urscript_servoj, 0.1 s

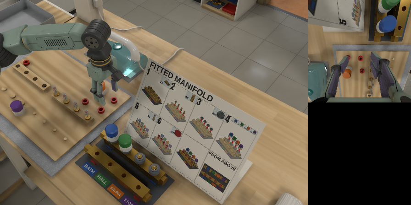R joints -23 112 77 83 69 104 24, 719 -202 145, 0 0 -100, -100 -1 0, 60. Torso joints 617. Base. Camera 260 -825 981, 48 43 -76, 65 -76 -1
servoj([-0.4033, 1.9486, 1.3466, 1.4525, 1.2079, 1.8193, 0.4227])
rq_move(127)
set_torso([0.617])
set_base([0.000, 0.000, 0.0000])

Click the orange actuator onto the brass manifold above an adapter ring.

servoj([-0.4868, 1.9261, 1.3478, 1.4450, 1.2377, 1.8222, 0.5206])
